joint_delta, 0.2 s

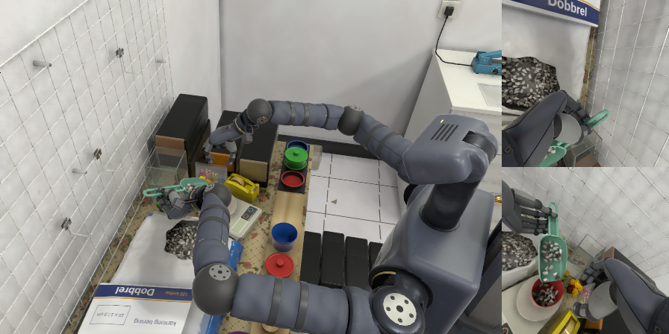R joints 86 32 -72 81 67 -68 27, 677 -113 188, 4 4 -100, 93 38 5, 45, tips 15 17 125, 24 76 125, 6 76 125, -10 40 66, -21 39 60. L joints 98 26 -107 88 -138 59 53, 740 102 191, 96 -29 -4, -8 -41 91, 0, tips 15 -38 124, 20 -53 125, 3 -51 125, -12 -49 121, -28 -48 109. Torso joints 516. Base. Camera 125 691 1044, 36 -65 -67, -86 -50 3

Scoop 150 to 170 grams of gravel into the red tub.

R500500500501500500500499t500500500i500499500m500500500r499500500l500500500 L514479485511465544500500t498472487i500516492m501507497r501504498l502501499 B500500500
